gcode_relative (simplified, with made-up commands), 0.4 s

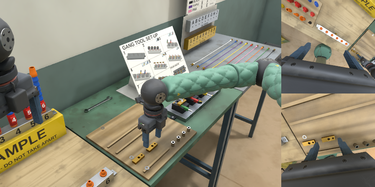R 585 -390 919, 0 0 -100, -30 -95 0, 62. L 743 6 1207, 0 0 -100, 0 -100 0, 110. Camera 350 267 1559, 33 -78 -53, -92 -40 0

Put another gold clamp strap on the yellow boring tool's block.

T1 G91 G1 X0.3 Y-0.5 Z-23.7
T2 G91 G1 X0.0 Y-0.6 Z0.0
